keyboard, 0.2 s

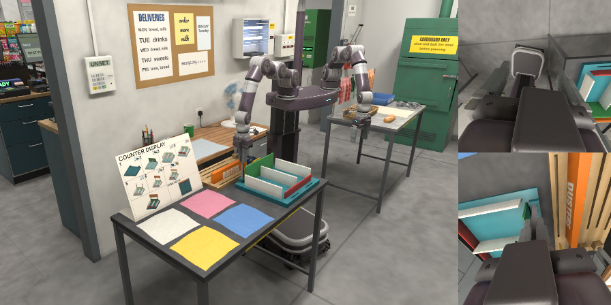R 65 679 1584, 0 100 0, -76 0 65, 11. L 698 609 1697, 0 100 0, -83 0 -56, 94. Base. Camera 832, 0 37 93, 100 1 0

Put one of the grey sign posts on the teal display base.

R> f6 s1 x11
